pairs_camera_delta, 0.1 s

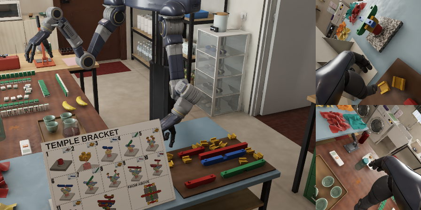R -594 -240 1723, -1 91 42, -68 30 -67, 96, tips 15 -12 123, 21 106 124, 4 106 125, -13 107 122, -28 104 102. L 26 164 1389, 3 98 22, 98 -8 21, 39, tips 15 -20 125, 24 -73 125, 6 -74 125, -10 -41 65, -21 -39 60. Base. Camera 837, 1 -91 -42

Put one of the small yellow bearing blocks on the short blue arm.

R: position x=+0 y=+0 z=+0 | L: position x=+17 y=+28 z=-2 rotation rx=-1.6 ry=+0.8 rz=-0.2 grip=+1 thumb thumb_x=+0 thumb_y=-1 thumb_z=+0 index index_x=+0 index_y=+0 index_z=+0 middle middle_x=+0 middle_y=+0 middle_z=+0 ring ring_x=+0 ring_y=+0 ring_z=+0 little little_x=+0 little_y=+0 little_z=+0 | base forward=+0 left=+0 turn_left=+0.0
